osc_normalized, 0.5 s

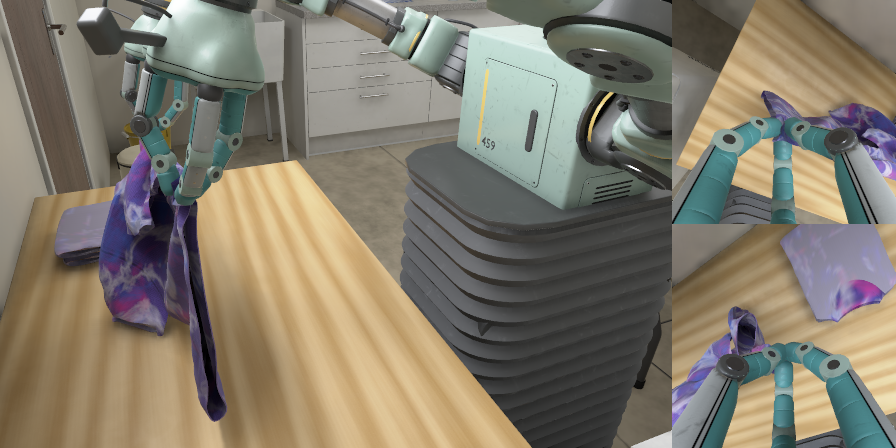R 622 -186 260, 30 0 -95, -83 -50 -26, 0, tips 0 -4 147, 5 4 148, -11 6 145. L 609 196 320, 30 0 -95, 83 -50 26, 3, tips 0 8 147, 7 -7 148, -9 -6 147. Base. Camera 637 631 509, -32 -81 -49, -93 36 0

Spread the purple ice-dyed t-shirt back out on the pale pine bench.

[-0.206, 0.046, -0.189, -0.005, 0.078, -0.001, 0.65, 0.000, 0.000, 0.000, 0.000, 0.000, 0.000, 0.000, 0.000, 0.000, -0.203, 0.061, -0.350, 0.011, 0.089, -0.010, 0.66, 0.000, 0.000, 0.000, 0.000, 0.000, 0.000, 0.000, 0.000, 0.000, 0.000, 0.000, 0.000]
